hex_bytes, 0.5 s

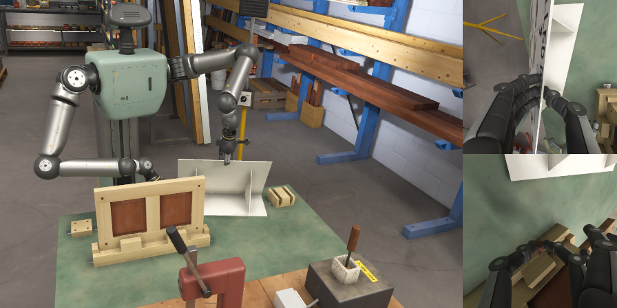R -173 943 1331, 56 82 -15, 83 -55 6, 7, tips 0 -13 144, 23 77 145, 0 11 146, -23 77 145. L 33 771 1492, -2 95 31, 8 31 -95, 0, tips 0 8 145, 23 -7 146, 0 -7 146, -23 -7 146. Base. Camera 1033, 3 44 90, 100 -7 0

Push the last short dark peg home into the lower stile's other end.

74BAA9A3A7DB61953CFFF80080080080080080080080080080080080080B801806800800800FFF800800800800800800800800800800800800800800800
